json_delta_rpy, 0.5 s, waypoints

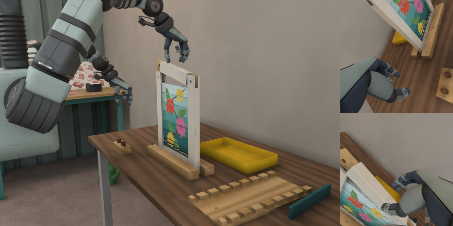R 551 -1 388, 2 13 -99, 100 0 2, 40, tips 13 13 105, 20 65 105, 5 66 105, -9 33 55. L 462 294 198, -1 0 -100, -87 50 1, 18, tips 13 -18 104, 13 -61 105, 5 -36 62, -8 -34 55. Base. Camera 21 -910 422, 47 86 -21, 87 -49 -3

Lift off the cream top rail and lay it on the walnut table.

{"right": {"position": {"x": 3.7, "y": 7.2, "z": -36.6}, "rotation": {"roll": 2.4, "pitch": 0.4, "yaw": 0.0}, "grip": 0.50, "thumb": {"thumb_x": 0.1, "thumb_y": -0.5, "thumb_z": 0.0}, "index": {"index_x": 0.0, "index_y": 0.2, "index_z": 0.0}, "middle": {"middle_x": 0.0, "middle_y": 0.1, "middle_z": 0.0}, "ring": {"ring_x": 0.0, "ring_y": 0.0, "ring_z": 0.1}}, "left": {"position": {"x": -0.1, "y": 0.3, "z": 0.0}, "thumb": {"thumb_x": 0.0, "thumb_y": 0.3, "thumb_z": 0.2}, "index": {"index_x": 0.4, "index_y": 0.5, "index_z": 0.5}, "middle": {"middle_x": -0.1, "middle_y": -0.3, "middle_z": -0.6}, "ring": {"ring_x": 0.0, "ring_y": 0.0, "ring_z": -0.5}}, "base": {"forward": -0.1, "left": 0.0, "turn_left": 0.0}}
